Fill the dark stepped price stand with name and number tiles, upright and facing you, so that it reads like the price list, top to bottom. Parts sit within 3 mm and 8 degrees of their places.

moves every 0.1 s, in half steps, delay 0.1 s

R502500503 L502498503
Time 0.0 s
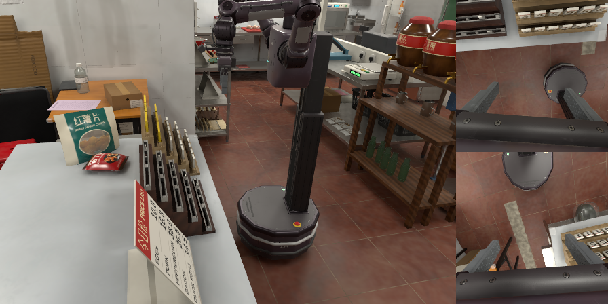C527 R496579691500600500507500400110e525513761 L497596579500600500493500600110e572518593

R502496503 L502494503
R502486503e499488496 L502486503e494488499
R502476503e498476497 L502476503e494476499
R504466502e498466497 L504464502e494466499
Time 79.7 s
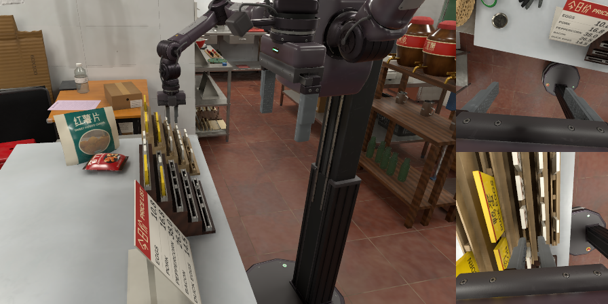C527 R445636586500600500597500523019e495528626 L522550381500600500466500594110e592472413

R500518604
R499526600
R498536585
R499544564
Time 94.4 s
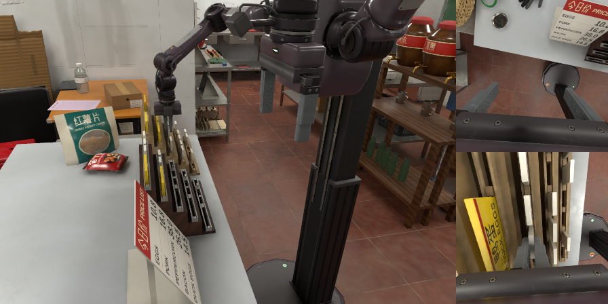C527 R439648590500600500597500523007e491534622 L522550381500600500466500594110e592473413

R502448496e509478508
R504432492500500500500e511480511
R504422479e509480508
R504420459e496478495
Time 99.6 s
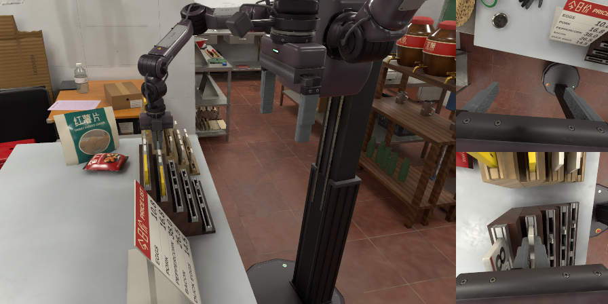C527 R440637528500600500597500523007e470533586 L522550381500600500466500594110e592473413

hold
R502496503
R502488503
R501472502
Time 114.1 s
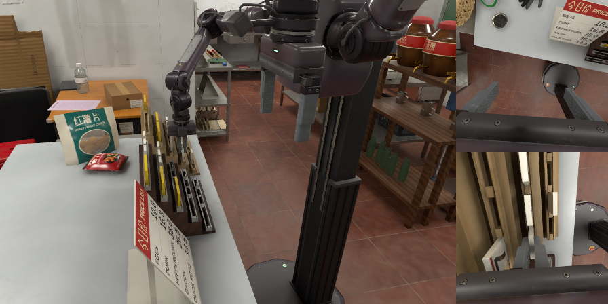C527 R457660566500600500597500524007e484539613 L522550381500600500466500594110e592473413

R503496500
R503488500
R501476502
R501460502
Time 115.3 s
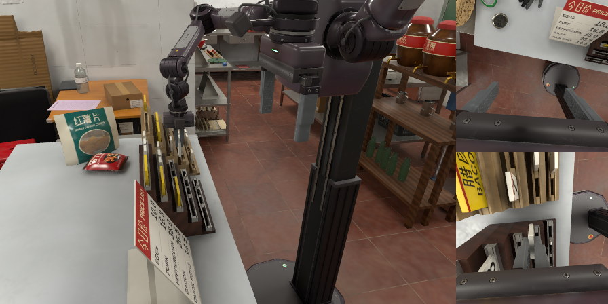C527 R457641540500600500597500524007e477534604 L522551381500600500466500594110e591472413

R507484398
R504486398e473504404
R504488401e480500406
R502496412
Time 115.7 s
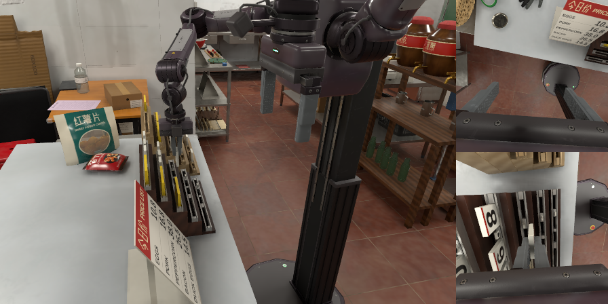C527 R458638517500600500597500524007e470536585 L522550381500600500466500594110e592473413

R505506428
R503516452498500501500
R501520472
R501518489
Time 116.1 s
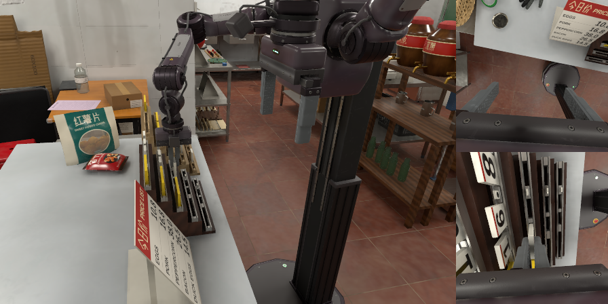C527 R458641502500600500597500523007e469538569 L522551380500600500466500594110e592473413

R502512499
hold
hold
hold
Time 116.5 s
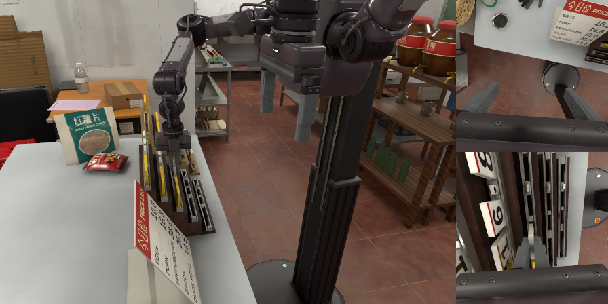C527 R458643501500600500597500523007e469540567 L522550381500600500466500594110e592473413

R502502503
R502506503
R502510503
R501510504
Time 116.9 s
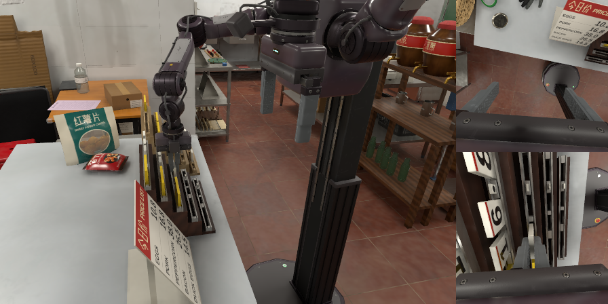C527 R458644501500600500597500523007e469541567 L522551381500600500466500594110e592473413

R501510504
R501510504
R502508503
R501508502
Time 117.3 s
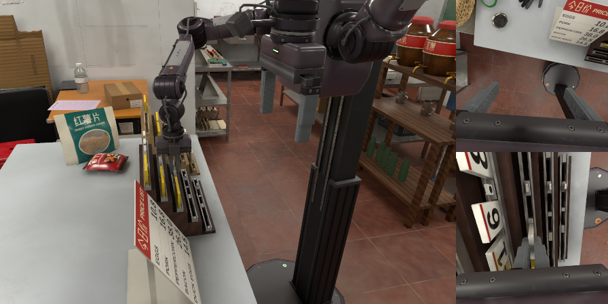C527 R458647501500600500597500523007e470542566 L522550381500600500466500594110e592473413

R501510502
R502510503
R502506503
hold
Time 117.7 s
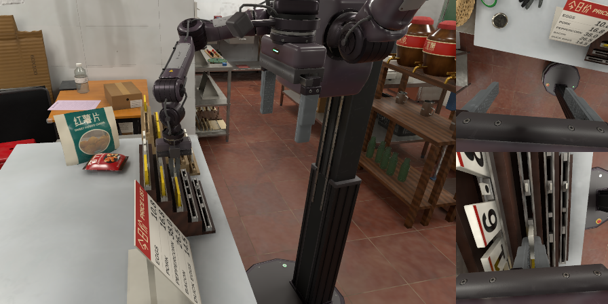C527 R458649501500600500597500524007e470543565 L522550381500600500466500594110e592473413

hold
R501502502500500500512
hold
hold
hold
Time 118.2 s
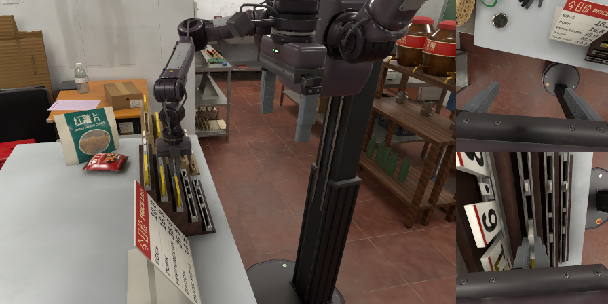C527 R458649501500600500597500524007e470544565 L522550381500600500466500594110e592473413

hold
hold
R501492504
R501480504
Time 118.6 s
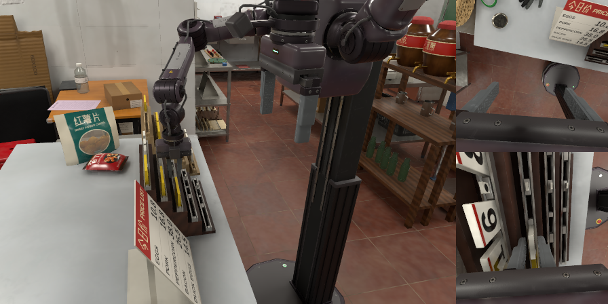C527 R458649501500600500597500524019e470544565 L522551381500600500466500594110e592473413

R501466507
R501456512
R497450528
R489450551e497468548
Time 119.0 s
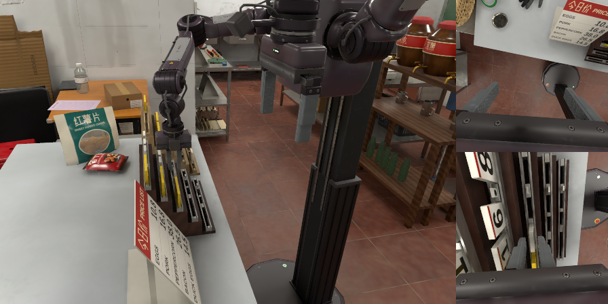C527 R458641503499600500597501524019e469540568 L522550381500600500466500594110e592473413

R485462578e501464566
R482478598e509478579
R478488606e517486586
R480496607e520490578
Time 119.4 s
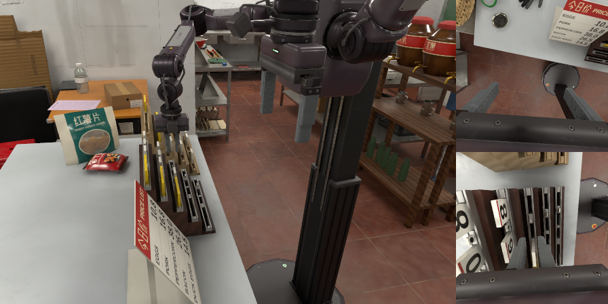C527 R454634521499600500597501523019e470534583 L522550381500600500466500594110e592473413

R480498607e525490574
R478498606
R478500606
R478498606
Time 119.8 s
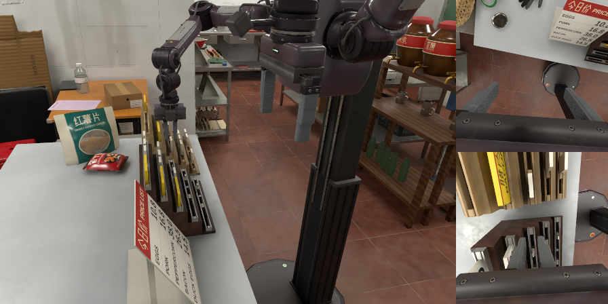C527 R449634544500600500597500524019e476531602 L522550381500600500466500594110e592473413

R478498606
R478498606
R478498606
R478498606e532490538
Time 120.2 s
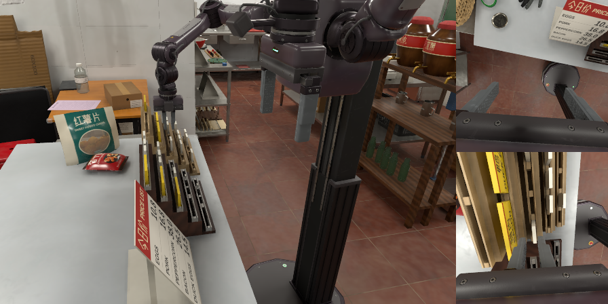C527 R444634568500600500597500524019e485530617 L522550381500600500466500594110e592473413

R478500606
R480500604
R482506598
R484514581
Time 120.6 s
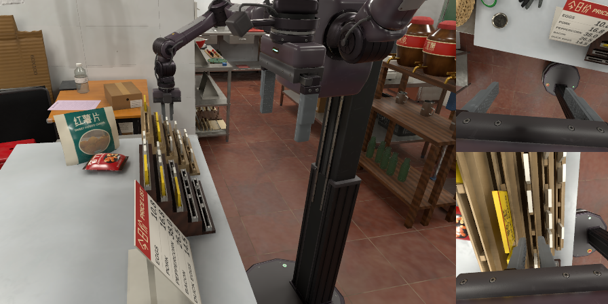C527 R439634591500600500597500524019e494529625 L522550381500600500466500594110e592473413

R488520560
R492524539
R498522520
R501516507
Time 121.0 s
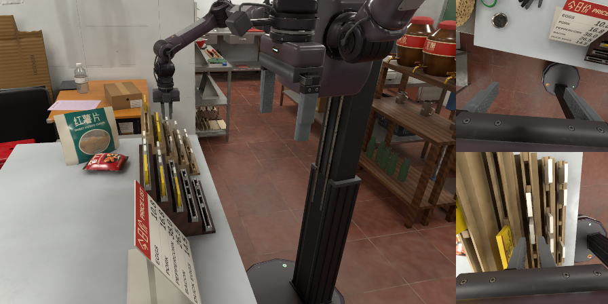C527 R436639603500600500597500524019e495531627 L522550381500600500466500594110e591473413

R502508503
hold
hold
hold
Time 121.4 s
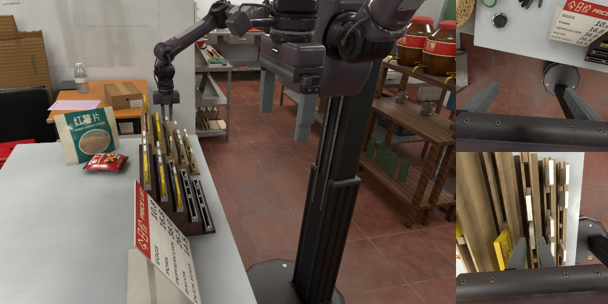C527 R436641604500600500597500524019e495532626 L522550381500600500466500594110e592473413

hold
R502508499
R502518496
R503524498
R502526499
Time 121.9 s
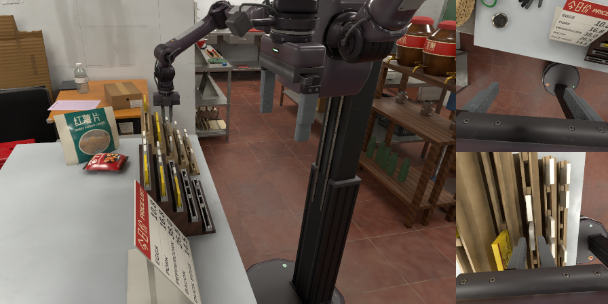C527 R436643603500600500597500524019e494532625 L522550381500600500466500594110e591473413

R503524500
R503516500
R503506500
hold
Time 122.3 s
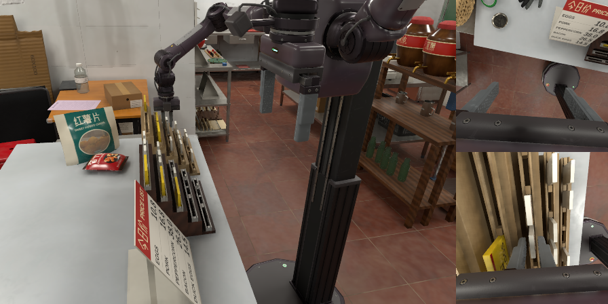C527 R436649603500600500597500523019e492534624 L522550381500600500466500594110e592473413

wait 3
R502498499500500500481
hold
R503498500
hold
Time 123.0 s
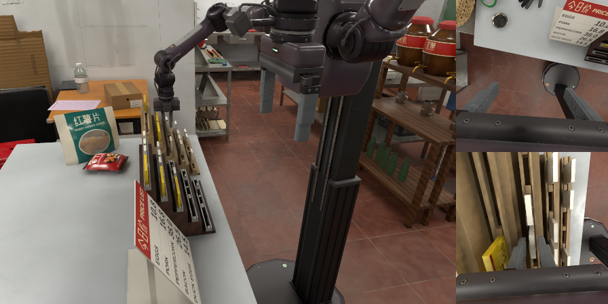C527 R436649603500600500597500523019e492534624 L522550381500600500466500594110e592473413

hold
hold
R503492500
R503482500
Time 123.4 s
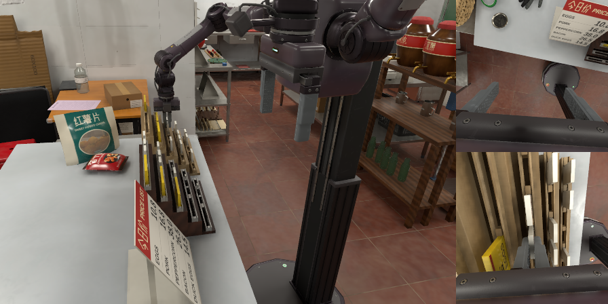C527 R436649603500600500597500523007e492534624 L522550381500600500466500594110e592473413

R503468498
R503456498e502482506
R506444488
R508436468
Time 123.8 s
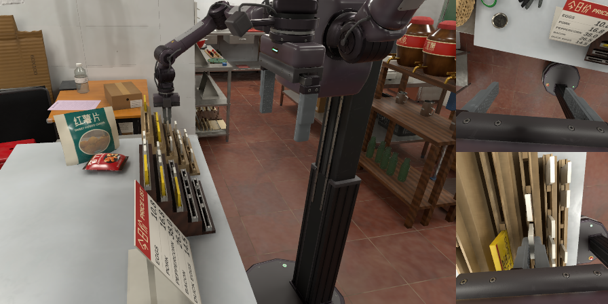C527 R436643603500600500597500524007e494532626 L522550381500600500466500594110e592473413

R515442448
R518456422
R521474407
R524490400
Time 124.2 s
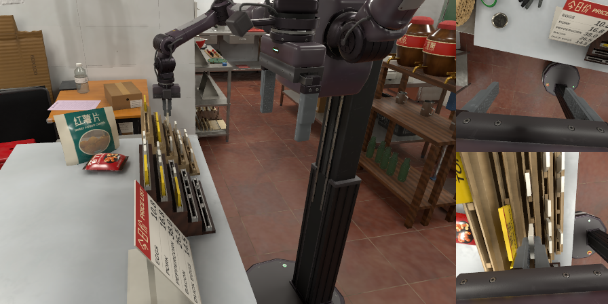C527 R438631592499600500597501523007e495529627 L522550381500600500466500594110e591473413

R524498400e459496464
R524500400e457496455
R525500402e458498449
R525500402
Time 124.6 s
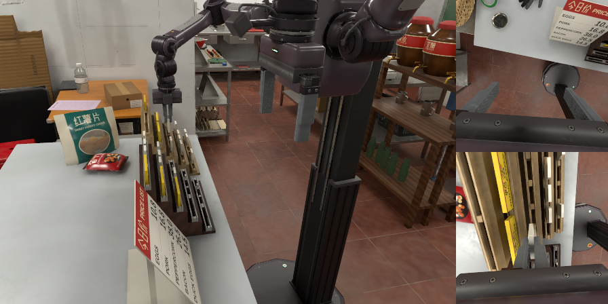C527 R443630569500600500597500523007e488528619 L522550381500600500466500594110e591473413

R525500402
R525502402
R522502402
R522500402
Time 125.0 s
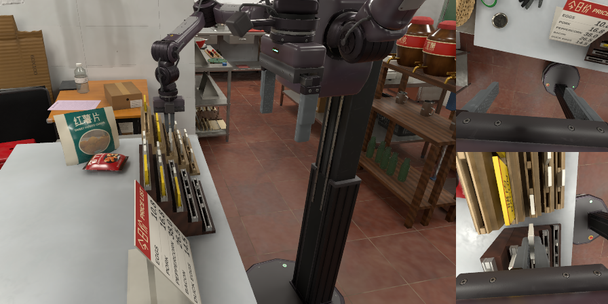C527 R447630550500600500597500523007e478529607 L522550381500600500466500594110e592473413

R523504403e465508416
R523512403e471512414
R522524417e478518420
R516536436
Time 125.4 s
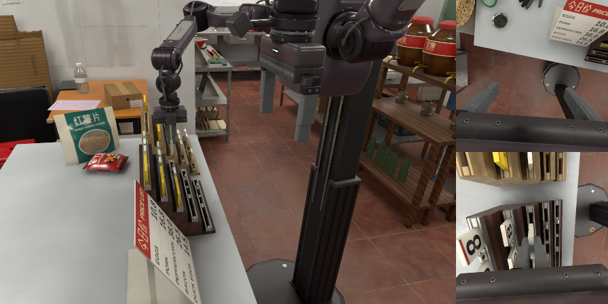C527 R453632525500600500597500523007e471532589 L522550381500600500466500594110e592473413

R509540460
R506538482
R503528495
R503518500
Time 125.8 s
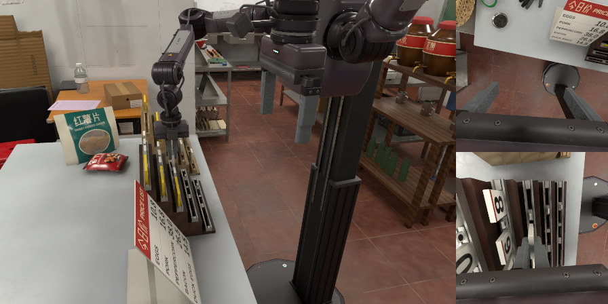C527 R455640514500600500597500523007e469537579 L522551380500600500466500594110e592473413

R501508502
hold
R501500502
hold
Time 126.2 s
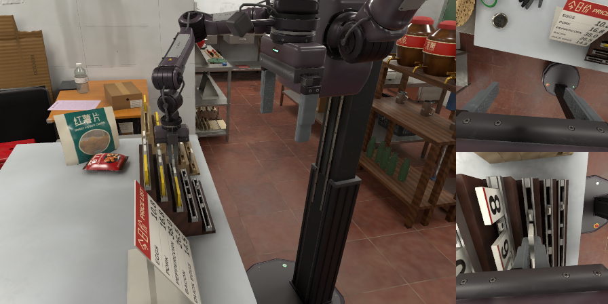C527 R455643514500600500597500523007e469538578 L522550381500600500466500594110e592473413

hold
R502498503
hold
R502498506
hold
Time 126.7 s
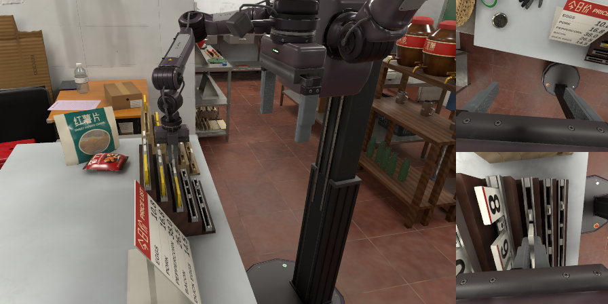C527 R455643514500600500597500523007e469538578 L522550381500600500466500594110e592473413

hold
hold
R501502502
R501506502
R501508502
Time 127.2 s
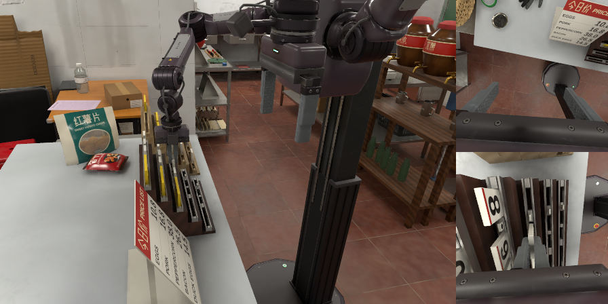C527 R455644514500600500597500523007e469539578 L522550381500600500466500594110e592473413

R500508503
R500510503
R501510504
R502510503
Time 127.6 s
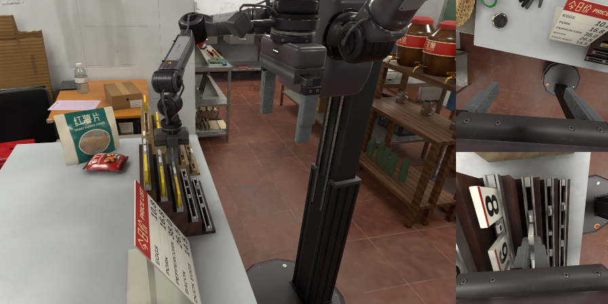C527 R455646514500600500597500523007e470540577 L522550381500600500466500594110e592473413

R502510503
R502510503500498500500
R501508502
R501506502
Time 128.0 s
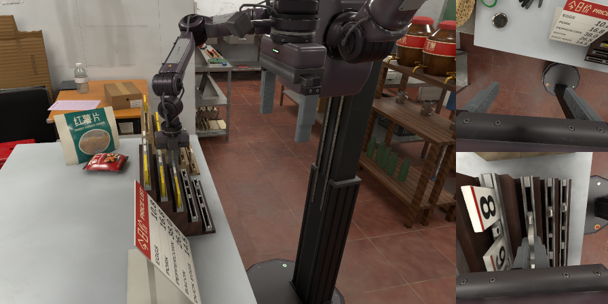C527 R455648514500600500597500524007e470541577 L522550381500600500466500594110e592473413

hold
hold
R501500504500500500512
hold
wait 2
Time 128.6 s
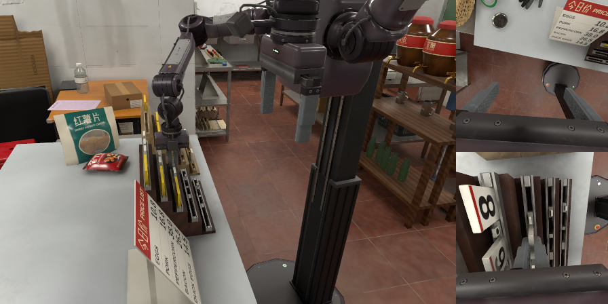C527 R455649514500600500597500524007e470542576 L522551381500600500466500594110e592473413

hold
R501500502
R501494502
R501482502
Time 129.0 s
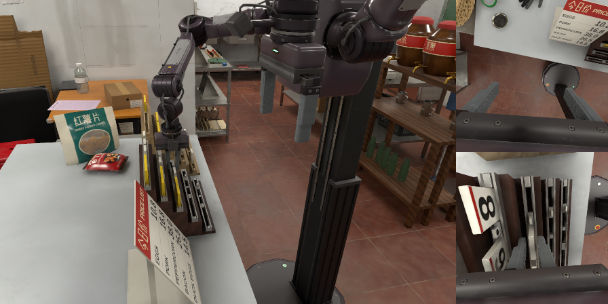C527 R455649514500600500597500524019e470542576 L522550381500600500466500594110e592473413

R502468503
R503458510
R505456529
R508462552e505472549
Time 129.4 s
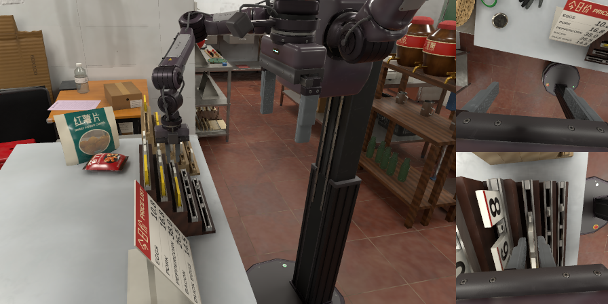C527 R455643515500600500597500524019e470539579 L522551381500600500466500594110e592473413

R512478577e512478564
R513498591e521492575
R515514600e528498577
R515520600e532502574
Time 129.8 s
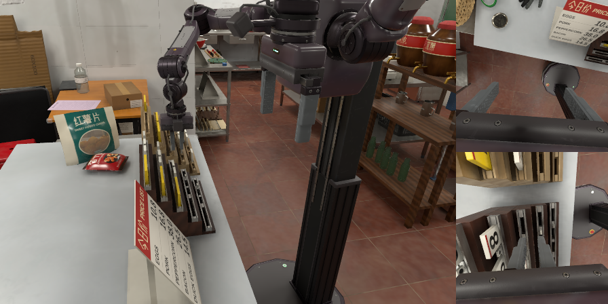C527 R458639533500600500597500524019e473534594 L522550381500600500466500594110e592473413

R514522596e537500573
R515524595e540502568
R515524597e545498567
R515524597e546500558
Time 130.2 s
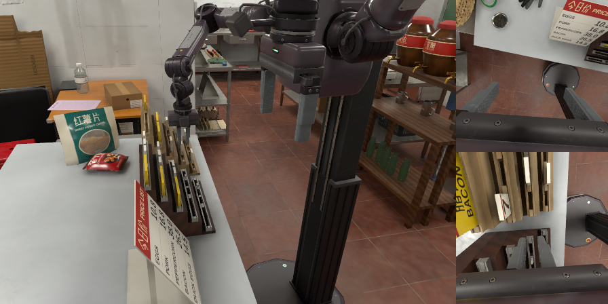C527 R460644554500600500597500524019e481534611 L522550381500600500466500594110e592473413

R515528597e546500553
R514536593
R512544580
R510550558
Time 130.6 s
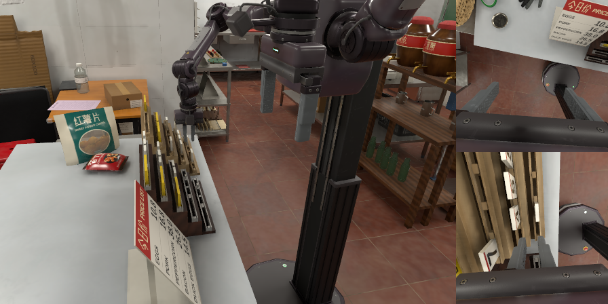C527 R463651575500600500597500524019e492534623 L522550381500600500466500594110e592473413

R506548536
R503540520e500522497
R502528509e494516492
R502518503e495510494
